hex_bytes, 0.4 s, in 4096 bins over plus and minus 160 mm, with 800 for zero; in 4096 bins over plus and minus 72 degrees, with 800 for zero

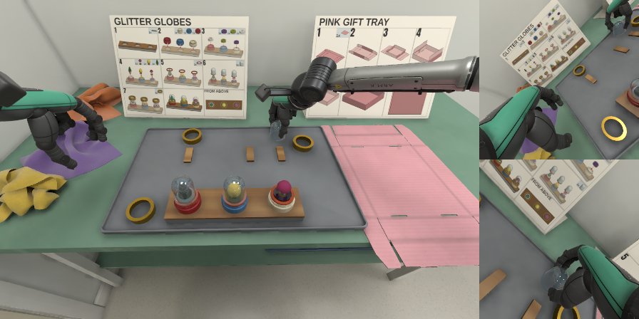R 115 374 470, 0 100 0, -19 0 98, 36, tips 15 21 124, 24 72 125, 6 72 125, -10 40 63, -21 39 57. L -281 253 262, 0 100 0, -16 0 -99, 55, tips 15 -11 124, 24 -82 126, 6 -81 125, -10 -40 66, -21 -39 60. Base. Head 0 35. Camera 416, 0 74 68, 100 0 0

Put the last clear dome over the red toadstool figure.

7FE8045CC800800800C667F481A8087F87EE7FE8007DC7FD8018047CA7FA8007E18008008008008008006C7800800800800800800800800800800800800800800800800800800800800
